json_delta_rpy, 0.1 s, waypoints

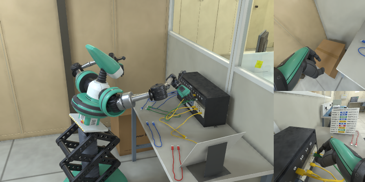R 671 -361 949, 59 -26 -76, -34 -94 6, 3, tips 16 34 124, 17 58 125, 7 45 62, -10 43 56, -22 42 51. L 490 345 962, 14 -17 -98, -76 -65 0, 14, tips 15 -27 124, 15 -68 126, 6 -43 74, -10 -40 66, -21 -39 59. Base. Camera -634 -1528 1776, 52 75 -41, 82 -57 0

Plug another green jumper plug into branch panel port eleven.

{"right": {"position": {"x": -0.7, "y": 0.2, "z": 0.6}, "grip": 0.01, "thumb": {"thumb_x": 1.1, "thumb_y": 10.5, "thumb_z": -3.1}, "index": {"index_x": 1.4, "index_y": -10.3, "index_z": -3.7}, "middle": {"middle_x": 0.0, "middle_y": 0.1, "middle_z": 0.0}, "ring": {"ring_x": 0.0, "ring_y": -0.8, "ring_z": 0.7}, "little": {"little_x": 0.5, "little_y": -0.3, "little_z": 1.0}}, "left": {"position": {"x": -0.1, "y": 0.7, "z": 0.4}, "rotation": {"roll": -0.1, "pitch": -0.1, "yaw": 0.0}, "thumb": {"thumb_x": 0.1, "thumb_y": 0.2, "thumb_z": 0.0}, "index": {"index_x": -0.2, "index_y": -0.3, "index_z": -0.1}, "middle": {"middle_x": -0.1, "middle_y": -0.1, "middle_z": 0.2}, "ring": {"ring_x": 0.0, "ring_y": 0.0, "ring_z": -0.3}, "little": {"little_x": 0.3, "little_y": 0.0, "little_z": 0.0}}, "base": {"forward": 0.3, "left": 0.2, "turn_left": 0.0}}
